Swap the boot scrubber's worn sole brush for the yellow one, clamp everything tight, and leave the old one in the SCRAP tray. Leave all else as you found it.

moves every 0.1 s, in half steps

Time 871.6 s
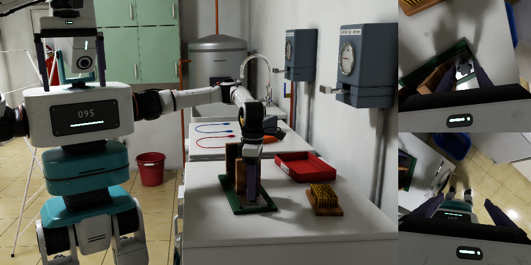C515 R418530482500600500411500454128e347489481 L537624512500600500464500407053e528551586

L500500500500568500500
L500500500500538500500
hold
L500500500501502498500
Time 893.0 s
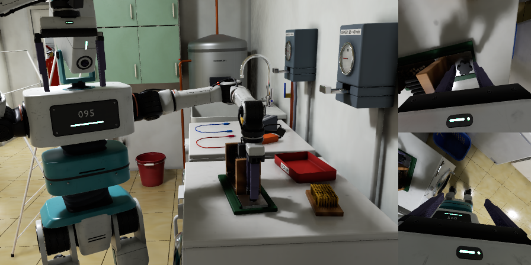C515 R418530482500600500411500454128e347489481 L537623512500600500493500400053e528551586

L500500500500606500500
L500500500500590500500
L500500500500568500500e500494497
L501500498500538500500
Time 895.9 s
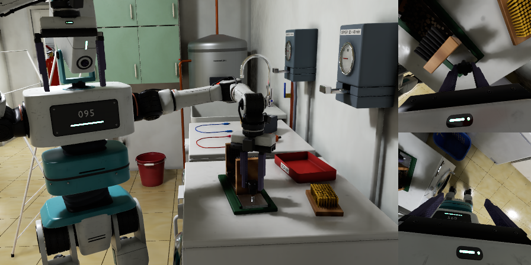C515 R418530482500600500411500454128e347489481 L537616510500600500587500452041e528549585

L495504439500482500500e505472439
L495518422500478500500
L496526415498476499500
L495534419498476499500
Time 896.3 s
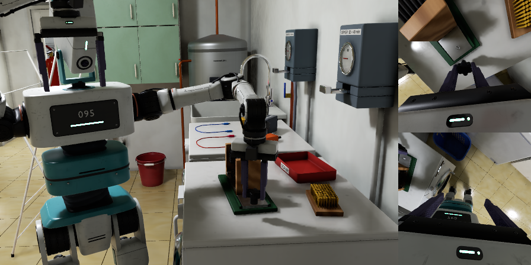C515 R418530482500600500411500454128e347489481 L536620494500600501594501466040e528544568

L496538435498482499500
L497540453498486499500
L499536474
L500530493
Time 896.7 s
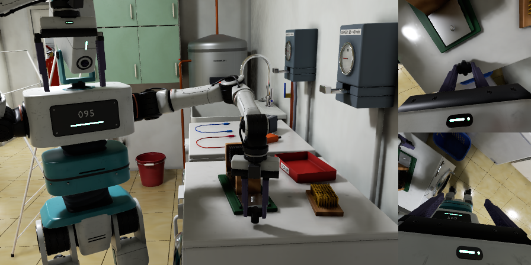C515 R418531481500600500411500454128e347489481 L535628484500600501597500476040e528546557

L502516501
L500506503
L500502500
hold
L500502500500500500524
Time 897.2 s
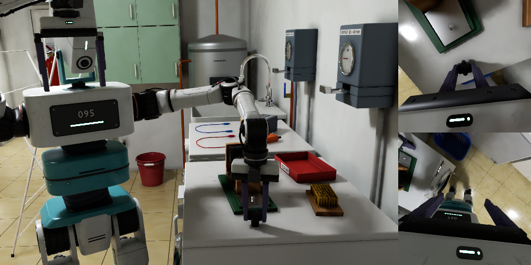C515 R418530482500600500411500454128e347489481 L535630484500600500597500476040e528547557

hold
hold
hold
hold
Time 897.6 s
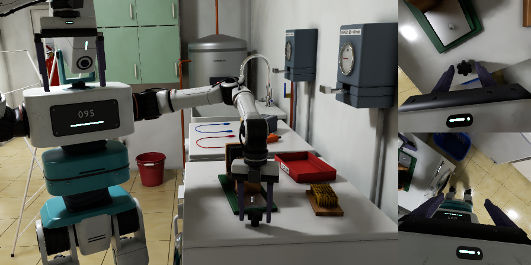C515 R418531482500600500411500454128e347489481 L535630484500600500597500476064e528547557

hold
L500494500
L500472500
L499448504500498500540
L500436527500494500500
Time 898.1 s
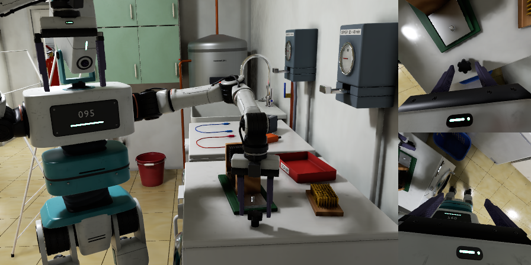C515 R418530481500600500411500454128e347489481 L535624484500600500597500477064e528545558

L499434552500488500500
L501434573500484500500e501486573
L501436583502482501500e498490580
L499438589502480501500
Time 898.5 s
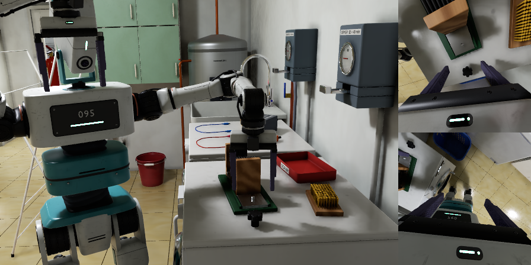C515 R418530482500600500411500454128e347489481 L536610498500600499599499488104e528542574

L500440592502478501500
L500442594502478501500
L500446594502478501500
L500462582502482501500
